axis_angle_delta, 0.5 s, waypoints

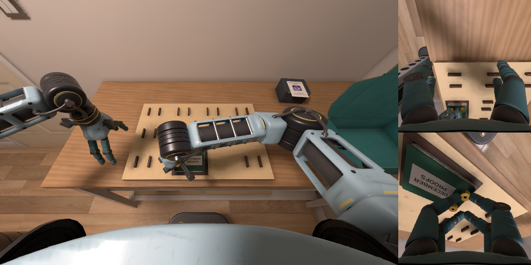R 327 88 64, 21 15 -97, -60 80 -1, 12, tips 19 -13 130, 19 15 130, -19 5 127, -19 -6 128. L 367 294 110, 0 0 -100, 100 -1 0, 112, tips 19 65 131, 19 -65 131, -19 -66 131, -19 65 131. Base. Head 0 56. Camera 123 2 540, 56 0 -83, 0 -100 0

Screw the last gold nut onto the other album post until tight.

right position: -0.1 0.2 0.0; rotation: -0.10 0.03 0.99 6.6; gripper: 2.5; thumb: 0.0 -0.8 0.0; index: 0.0 0.8 0.0; middle: 0.0 1.1 0.2; ring: 0.0 -1.0 0.1
left position: 0.0 0.0 0.0; rotation: 0.98 0.18 0.07 0.1; thumb: 0.0 0.0 0.0; index: 0.0 0.0 0.0; middle: 0.0 -0.1 0.0; ring: 0.0 0.0 0.0
base: 0.0 0.0 0.0
